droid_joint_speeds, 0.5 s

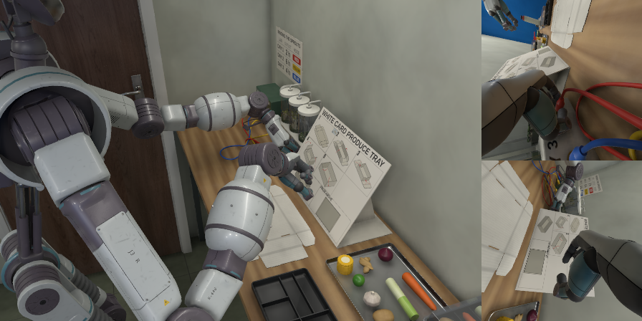R joints 19 42 -9 127 24 -65 -29, 634 -317 998, 53 -43 -73, 67 74 5, 16, tips 24 33 134, 26 84 135, 9 54 93. L joints 63 13 -33 45 84 -65 -132, 908 57 838, 61 -30 -73, 44 90 0, 2, tips 30 -41 131, 29 -72 134, 9 -55 79. Torso joints 539. Base. Camera -82 -1052 1730, 46 71 -53, 82 -57 -6

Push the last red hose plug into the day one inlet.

[0.00, 0.00, 0.00, 0.00, 0.00, 0.00, 0.00, 0.87, 0.000, 0.000, 0.000, 0.000, 0.000, 0.000, 0.000, 0.000, 0.000, -0.02, 0.02, 0.00, 0.04, 0.00, 0.00, 0.02, 0.97, 0.008, 0.046, 0.020, -0.003, -0.040, 0.023, 0.000, 0.001, 0.000, -0.001, 0.001, 0.000, -0.002]
